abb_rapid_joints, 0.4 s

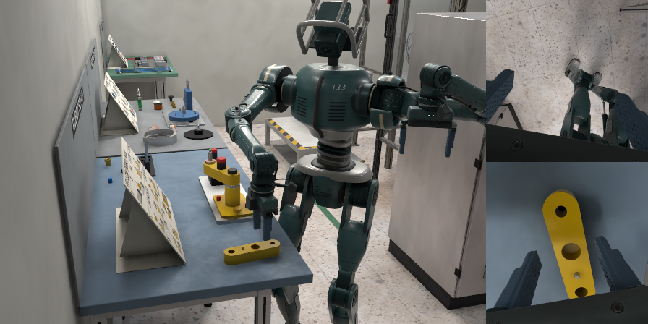R joints 81 -4 -91 45 -96 83 -94, 565 21 931, 0 0 -100, 60 80 -1, 60. L joints 116 87 -86 120 -73 115 -123, 311 391 1168, 0 0 -100, 34 -94 0, 110. Torso joints 453. Base. Camera 1654 613 1608, -80 -48 -35, -52 86 0
T_ROB_R: MoveAbsJ [80.6,-3.6,-91.0,44.5,-96.2,83.4,-94.2], vmax, fine, tool0;
T_ROB_R: g_MoveTo 59.9;
T_ROB_L: MoveAbsJ [115.6,86.7,-85.8,119.7,-72.7,114.7,-123.4], vmax, fine, tool0;
T_ROB_L: g_MoveTo 110.0;
Set_torso [452.7];
Set_base [0.0,0.0,0.0];

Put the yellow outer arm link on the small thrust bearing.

T_ROB_R: MoveAbsJ [80.1,-3.8,-91.2,44.2,-96.7,82.5,-94.1], vmax, fine, tool0;
